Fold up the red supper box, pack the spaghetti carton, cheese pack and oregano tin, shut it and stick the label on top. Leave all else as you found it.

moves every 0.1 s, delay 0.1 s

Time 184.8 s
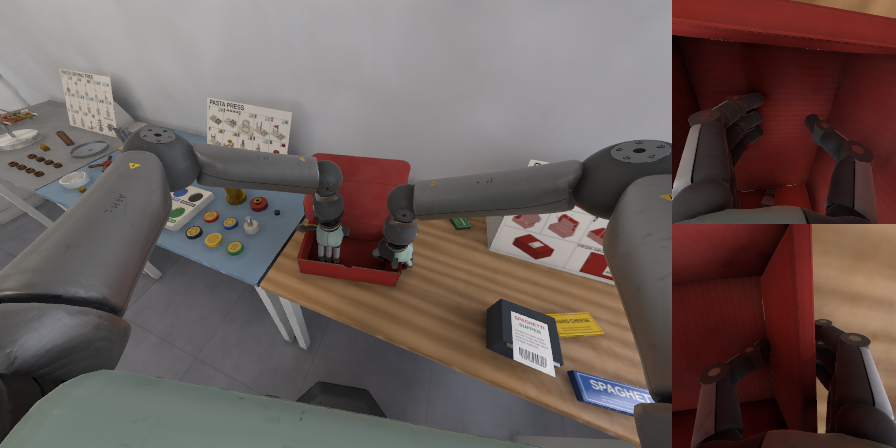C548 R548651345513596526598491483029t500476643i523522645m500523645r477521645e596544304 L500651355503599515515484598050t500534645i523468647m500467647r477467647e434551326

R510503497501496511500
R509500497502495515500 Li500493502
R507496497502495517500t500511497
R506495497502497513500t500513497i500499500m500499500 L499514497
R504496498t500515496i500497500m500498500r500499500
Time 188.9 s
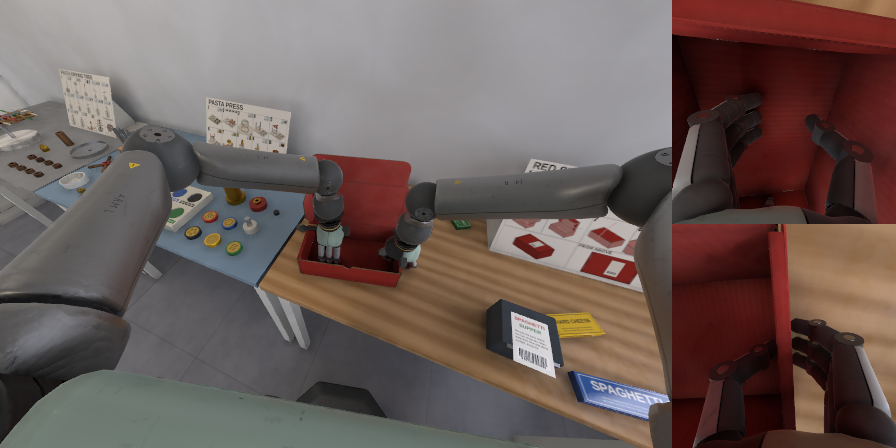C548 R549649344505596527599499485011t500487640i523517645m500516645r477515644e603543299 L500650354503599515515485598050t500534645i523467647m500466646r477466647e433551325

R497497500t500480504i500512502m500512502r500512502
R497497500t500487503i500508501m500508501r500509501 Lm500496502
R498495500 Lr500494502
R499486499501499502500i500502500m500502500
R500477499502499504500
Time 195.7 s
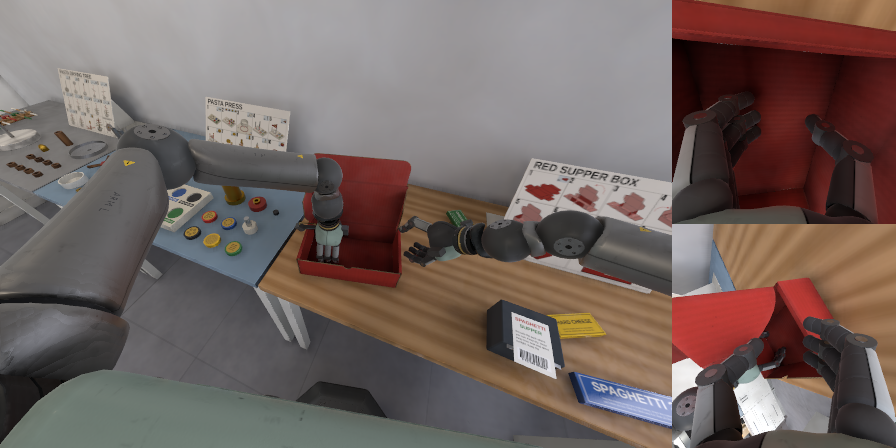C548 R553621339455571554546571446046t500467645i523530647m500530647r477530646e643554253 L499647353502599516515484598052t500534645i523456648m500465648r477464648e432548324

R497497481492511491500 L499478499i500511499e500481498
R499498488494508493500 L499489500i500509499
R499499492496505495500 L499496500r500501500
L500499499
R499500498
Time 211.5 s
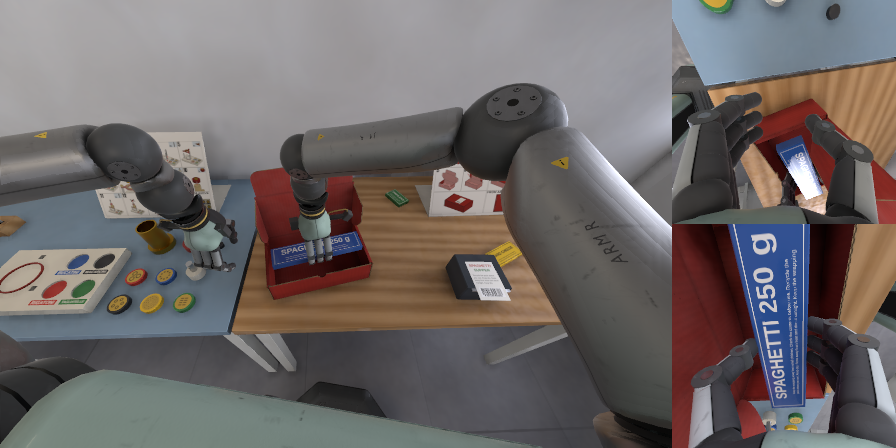C548 R489630339500600500526500403053t500462645i523532646m500532647r477533647e551530305 L435618327503598517515482597050t500534645i523466647m500467647r477467647e372536280

R499526505501501500500
R500533502
R501537500
R501530499
R501517499
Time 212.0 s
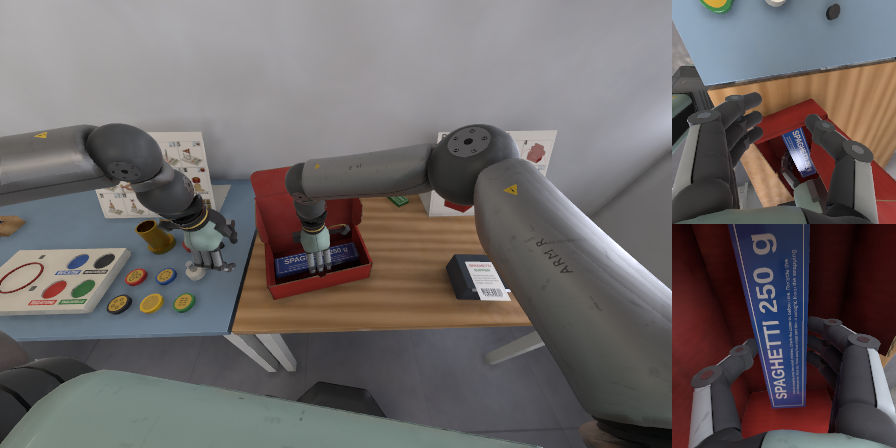C548 R489648341500600500525500403053t500462645i523532646m500532647r477533647e547541307 L435618327503598517515482597050t500534645i523466647m500467647r477467647e372536280

R501509498
R501504499
hold
hold
Rt500513498i500492499m500492499r500493499
Rt500505500i500497500m500497500r500497500
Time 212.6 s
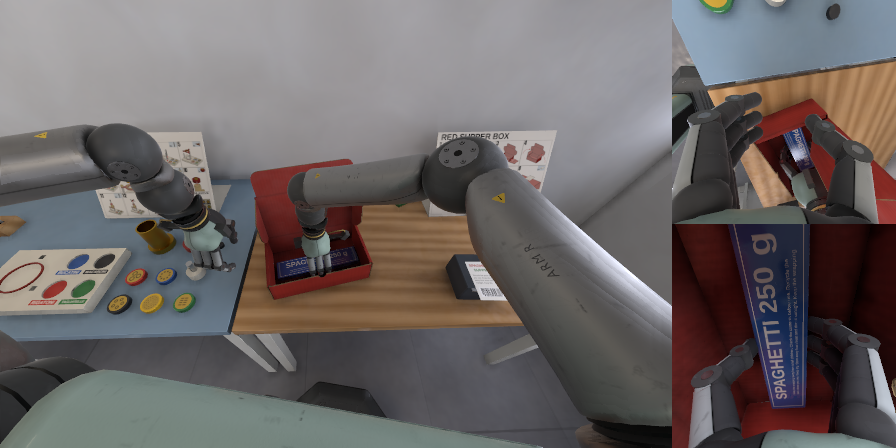C548 R488652342500600500525500403053t500462645i523532646m500532647r477533646e546545307 L435618327503598517515482597050t500534645i523466647m500467647r477467647e372536280

R501499499t500499500i500501500m500501500r500501500
R501498499
R501498499i500501500m500501500r500501500
R502495498t500499500i500501500m500501500r500501500
R504483498t500498500i500503500m500503500r500503500
R508469497t500494500i500508500m500508500r500508500
R516459494t500491500i500511500m500511500r500511500e519469498
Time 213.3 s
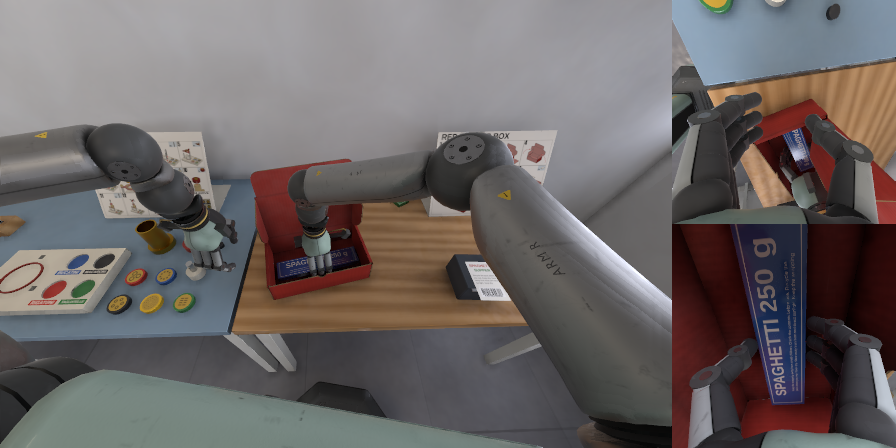C548 R489648341500600500525500403058t500459645i523535647m500535647r477535647e548543307 L435618327503598517515483597050t500534645i523466647m500467647r477467647e372536280

R524455492500499500500t500489500i500512500m500512500r500512500
R532458491499498500500t500489500i500512500m500512500r500512500
R538464490499498500500
R543470489499497500500t500496500
R547474488499497500500t500499500
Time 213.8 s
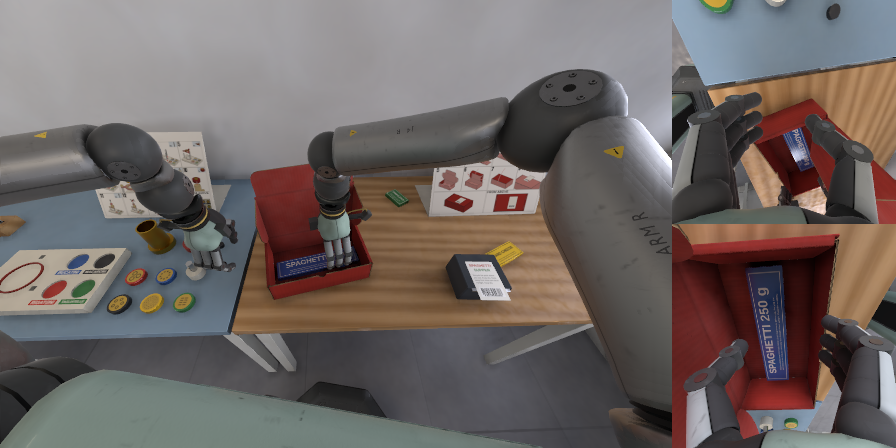C548 R503626338500600501528501404087t500446645i523551647m500551647r477551647e565526305 L435617327503598517515482597050t500534645i523466647m500467647r477467647e372536280

R549478487500497500500
R550483487500496500500
R551486489499496500500
R552488491499496499500e539489480
R553491493499497499500e536491479
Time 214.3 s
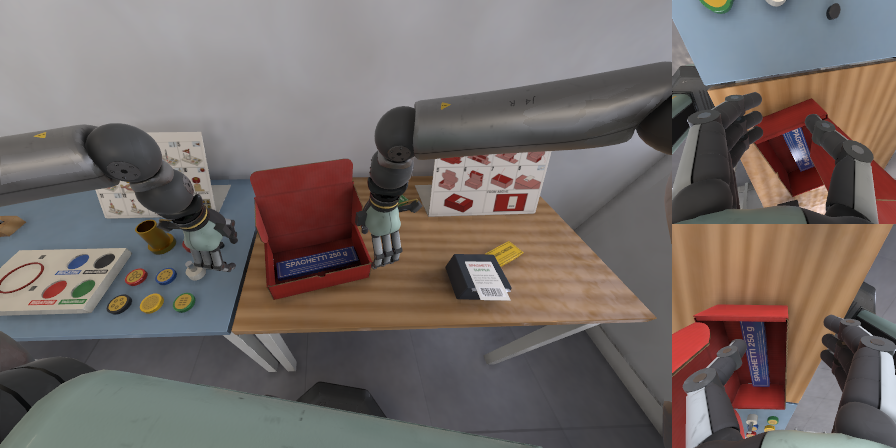C548 R530615332499600501534501406089t500446645i523553647m500553647r477553647e591517297 L435617327503598517515482597050t500534645i523466647m500467647r477467647e371536280

R554494496500497500500e537496478
R554498500500496500500e534500479
R554501503500496500500
R553504508500497500500
R553508511500497499500
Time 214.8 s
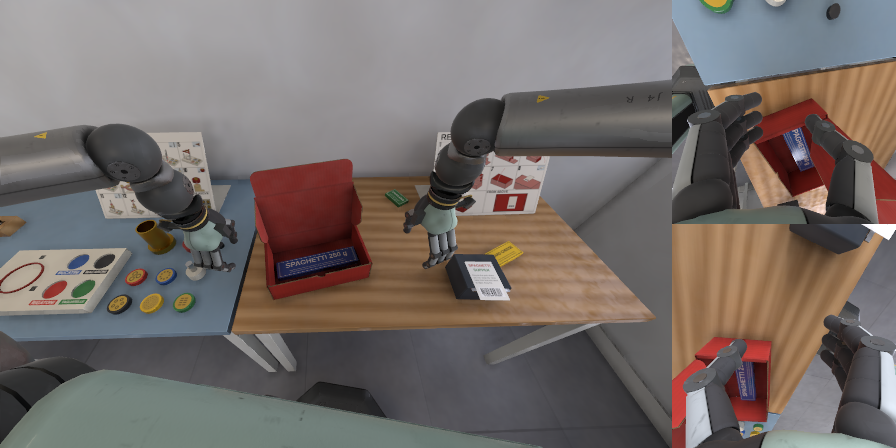C548 R559613332500600501541501409089t500446645i523553647m500553647r477553647e612515284 L435618327503598517515482597050t500534645i523466647m500467647r477467647e371536280

R552510512500496499500
R551511512500497500500e513507491
R551511511500498500500
R551511512e512514495
R550512511e512519497
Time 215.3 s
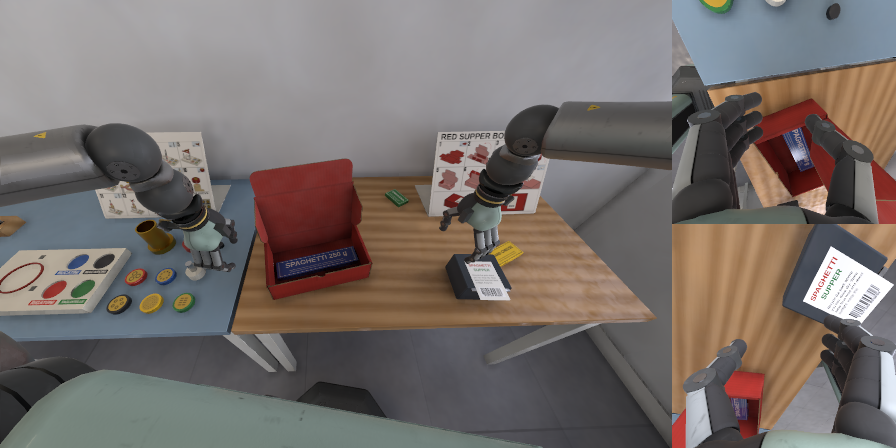C548 R588619339499600500546500411089t500446645i523553647m500553647r477553647e622520277 L435617327503598517515482597050t500534645i523466647m500467647r477467647e371536280

R552514510500500499500
R551514510
R551514511e505518503
R549516510e503520505
R549519509e500522508
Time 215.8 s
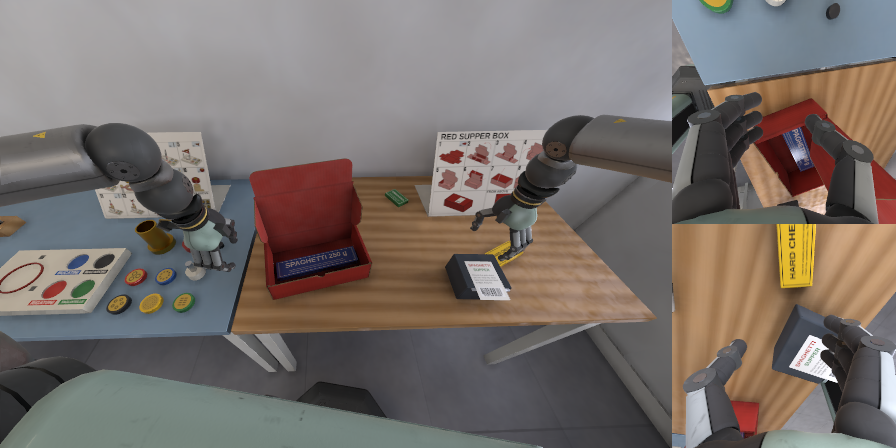C548 R616627346499600500547500412089t500446645i523553647m500553647r477553647e627529276 L435617327503598517515482597050t500534645i523466647m500467647r477467647e371536280

R543521508e498524510
R536522507e495525513
R524518504e496519509
R513512501e497514506
R504505500e498509504
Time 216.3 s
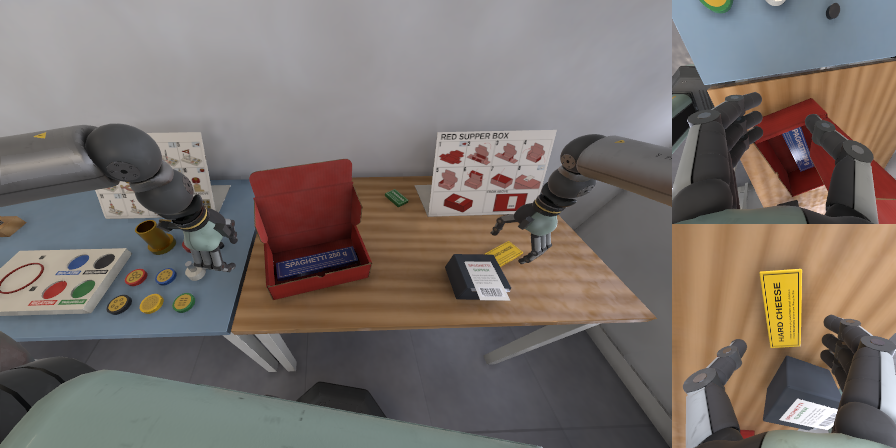C548 R637638350499600500546500411089t500446645i523553647m500553647r477553647e626541280 L435617327503598517515482597050t500534645i523466647m500467647r477467647e371536279

hold
hold
hold
hold
hold
R499499499
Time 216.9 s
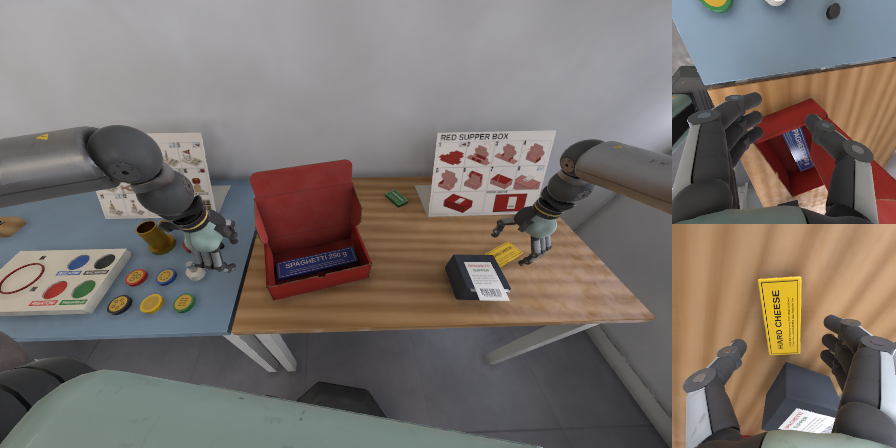C548 R638640351500600500546500411089t500446645i523553647m500553647r477553647e626543281 L435618327503598517515482597050t500534645i523466647m500467647r477467647e371536280

R498499499
hold
hold
hold
R499504499500501500500t500504500i500497500m500498500r500497500
R499510499t500508500i500494500m500494500r500494500
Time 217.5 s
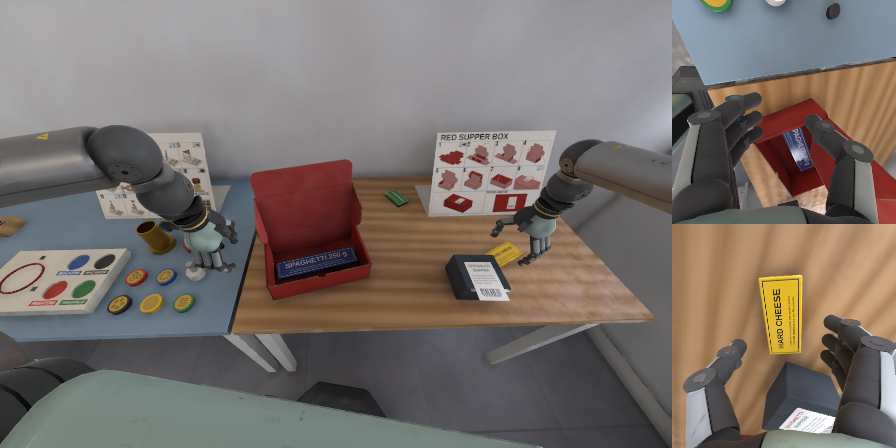C548 R638640351500600500546500411089t500446645i523553647m500553647r477553647e626543281 L435618327503598517515482597050t500534645i523466647m500467647r477467647e371536280

R499515499500501500500t500511500i500491500m500491500r500490500
R500518499t500509500i500489500m500489500r500489500
R500518499t500507500i500489500m500489500r500489500
R500516499t500505500i500488500m500489500r500489500
R500512499t500505500i500489500m500489500r500489500
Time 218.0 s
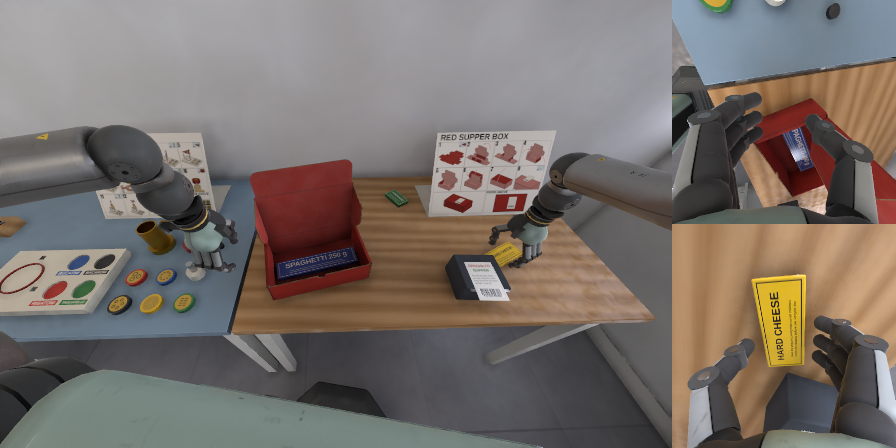C548 R638649351500600500545500411067t500456645i523540647m500541647r477540647e625548282 L435618327503598517515482597050t500534645i523466647m500467647r477467647e371536280

R500507499t500507500i500495500m500495500r500495500e499512503
R499502499t500509500i500500499m500495500r500496500e500508502
Rt500505500i500502500
Rt500505499i500495499m500496499r500496499
Rt500511497i500492499m500493498r500492498
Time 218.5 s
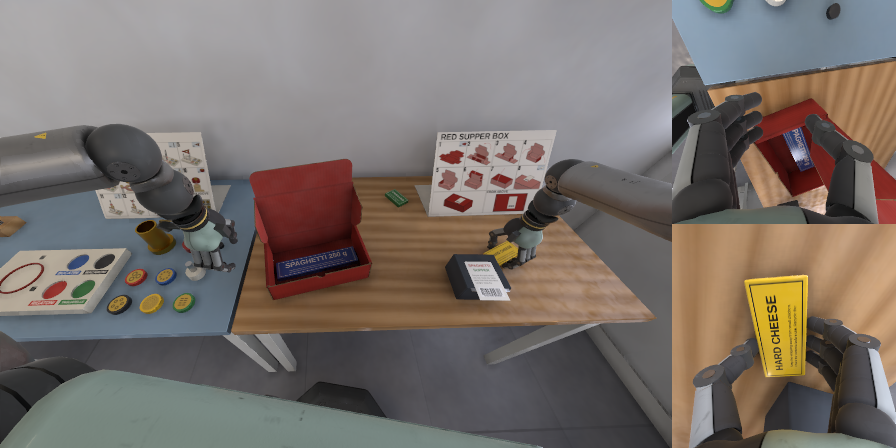C548 R638652351500600500545500411051t500462645i523532646m500532647r477532647e625551283 L435618327503598517515482597050t500534645i523466647m500467647r477467647e371536279

Rt500516496i500490499m500490498r500490498
R500499499
R500498499t500517496i500491498m500490498r500490498
R500496499
R500488499
R499480499
R499478499
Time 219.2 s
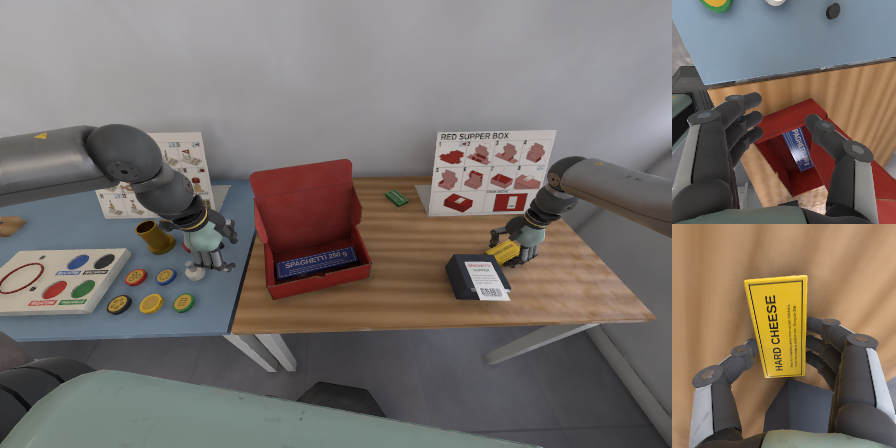C548 R638649351500600500545500411050t500463645i523531646m500531647r477531646e625550282 L435618327503598517515483597050t500534645i523466647m500467647r477467647e371536279

R500480498
R500487499
R500493499
R499497499
hold
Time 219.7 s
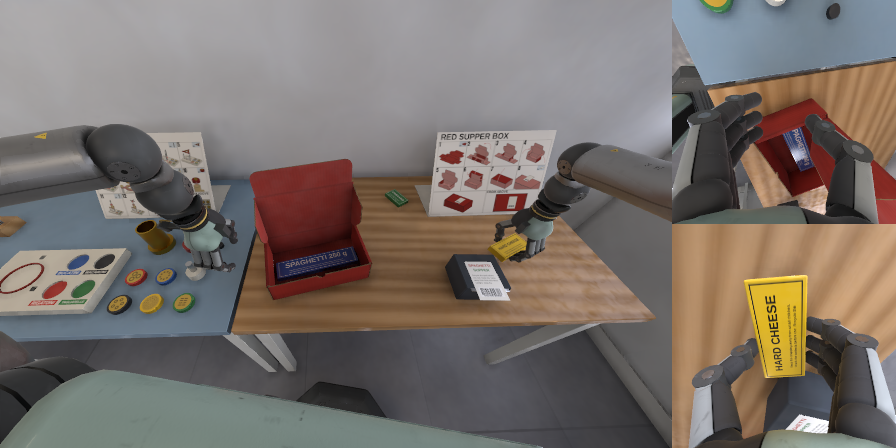C548 R638642351500600500545500411050t500463645i523531646m500531647r477531646e626546281 L435618327503598517515482597050t500534645i523466647m500467647r477467647e371536279

hold
hold
R499491498
R497482498
R490470496
R480463494
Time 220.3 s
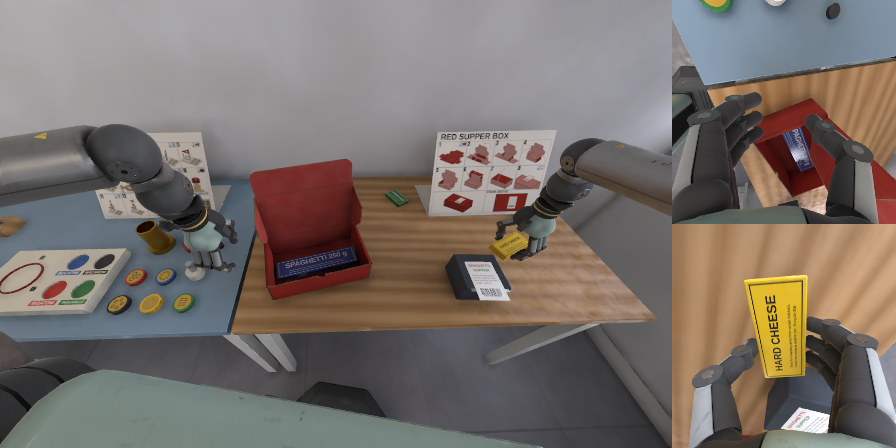C548 R637639350500600500545500411050t500463645i523531646m500531647r477531646e627544280 L435618327503598517515483597050t500534645i523466647m500467647r477467647e371536279

R467464491
R458472489e501480493
R452479488e497479497
R448485487e495480499
R447490487e493486503
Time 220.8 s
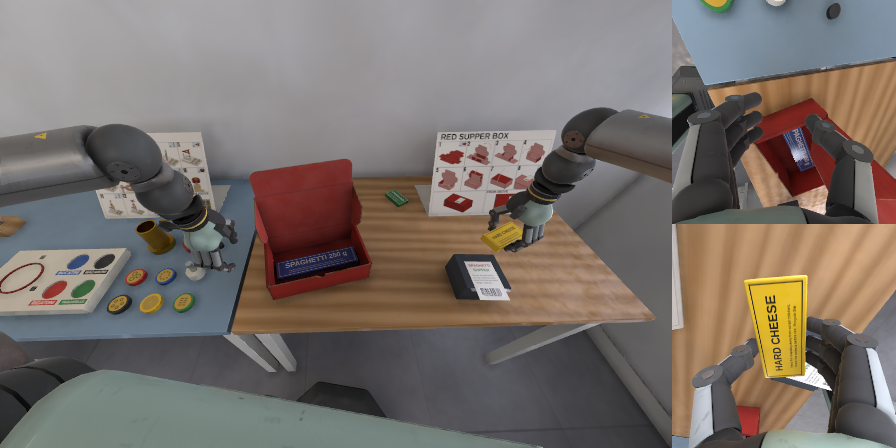C548 R619623346500600500545500411050t500463645i523531646m500531647r477531646e629533275 L435618327503598517515482597050t500534645i523466647m500467647r477467647e371536280

R448492488500501500500e492492506
R447494488500502501500e489490509
R446494489500503501500e485487512
R446496488500504500500e483491515
R446497489500505500500e482496517
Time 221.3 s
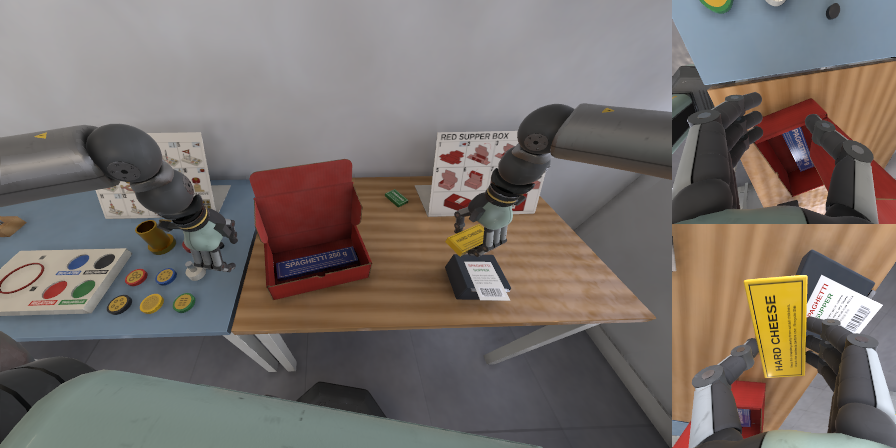C548 R590619340500600500542500409050t500463645i523531646m500531647r477531646e624526278 L435618327503598517515482597050t500534645i523466647m500467647r477467647e371536280

R447498490500506501500e479498519
R448498491500505501500e474492519
R447498492500505501500e469489520
R447499493500505501500e468493521
R446500494500505500500e465499523
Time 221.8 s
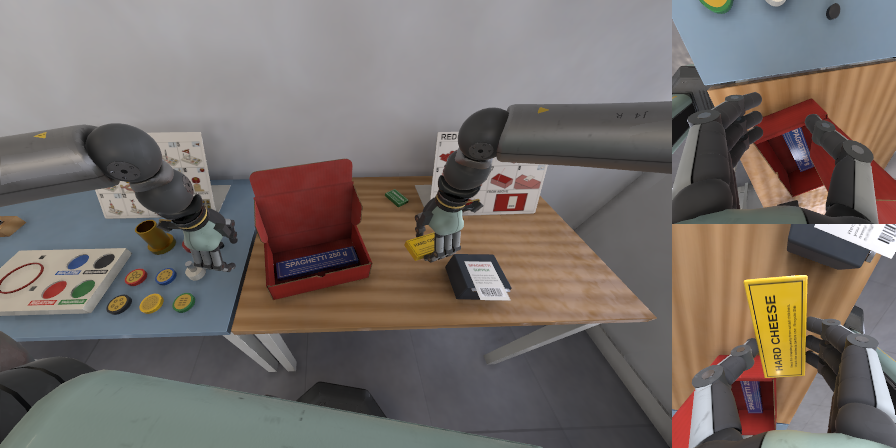C548 R560618335500600500533500406050t500463645i523531646m500531647r477531646e612521287 L435617327503598517515483597050t500534645i523466647m500467647r477467647e371536280

R447500496500504500500e464502522
R447501498500503501500e461503521
R447501500500502501500e457504520
R448503502e455505518
R447504505
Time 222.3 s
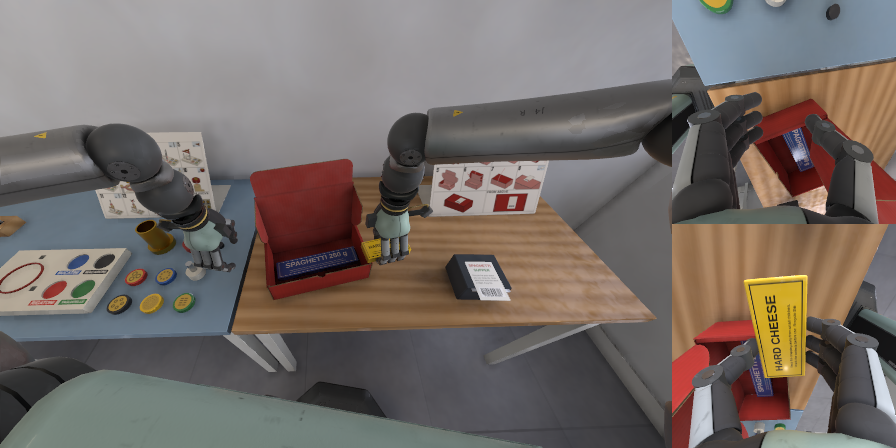C548 R531619333500600500526500404050t500463645i523531646m500531647r477531646e591522299 L435618327503598517515482597050t500534645i523466647m500467647r477467647e371536280

R449507509
R451511511
R456518514501501500500
R463525515
R473535513
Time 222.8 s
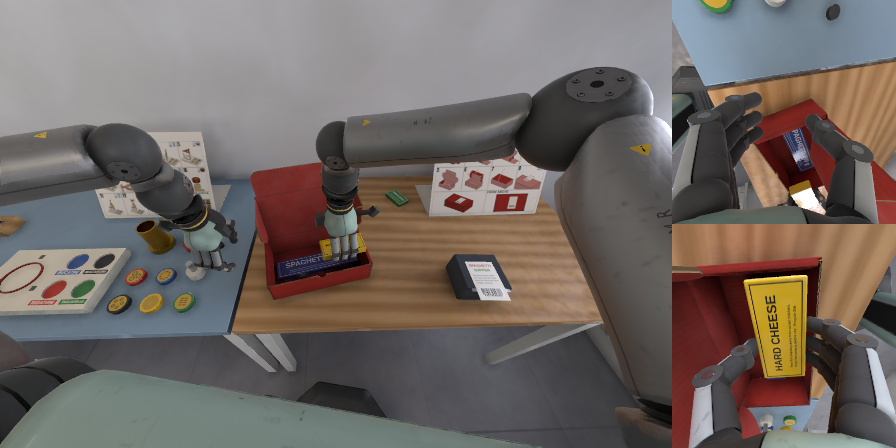C548 R503626339501600499526499403050t500463645i523531646m500531647r477531646e565528306 L435618327503598517515482597050t500534645i523466647m500467647r477467647e372536280

R485541510
R495536505
R500526501
R502515499
R502506499
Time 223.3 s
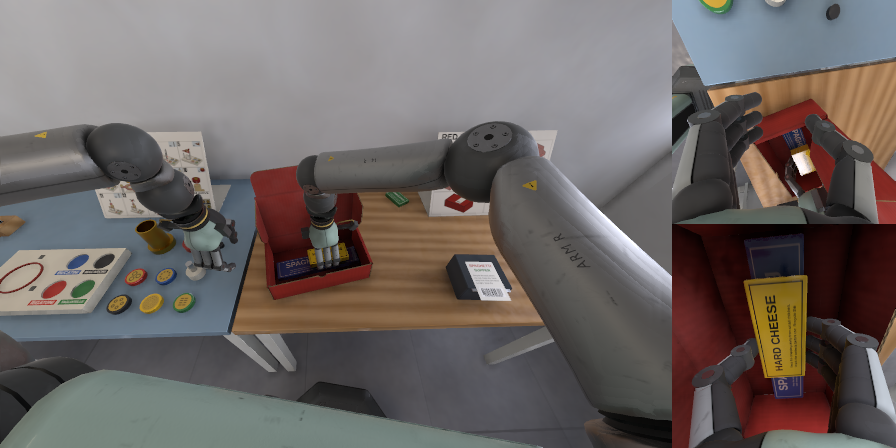C548 R494645343500600499525499403050t500463645i523531646m500531647r477531646e552541308 L435617327503598517515483597050t500534645i523466647m500467647r477467647e372536280

R501502499
hold
R501500499
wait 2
Rt500513498i500493499m500493499r500493499
R501499498t500504500i500498500m500497500r500498500
Rt500499500i500501500m500501500r500501500
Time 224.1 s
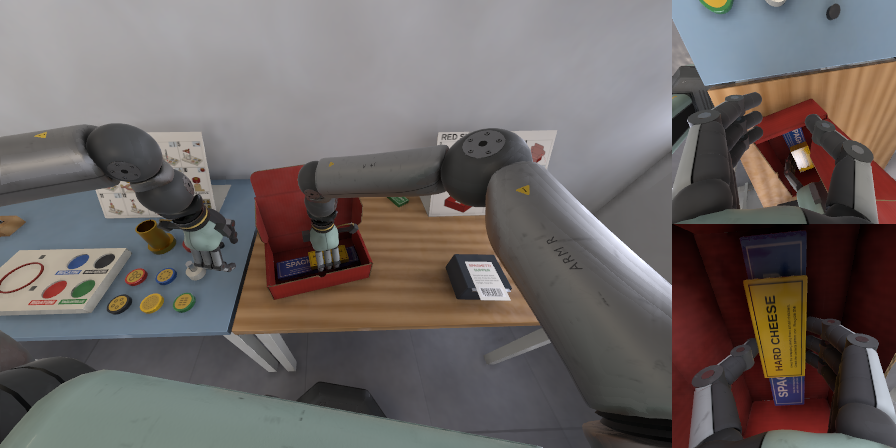C548 R494647343500600500525500403050t500463645i523531646m500531647r477531646e552543308 L435617327503598517515482597050t500534645i523466647m500467647r477467647e372536280

R501498499
Ri500501500m500501500r500501500
R501495498500501500500t500500499i500501500m500501500r500501500
R502482497501506501500t500498500i500503500m500503500r500503500
R504468496501511501500t500493500i500508500m500508500r500508500
R509457493501515501500t500490500i500511500m500512500r500511500
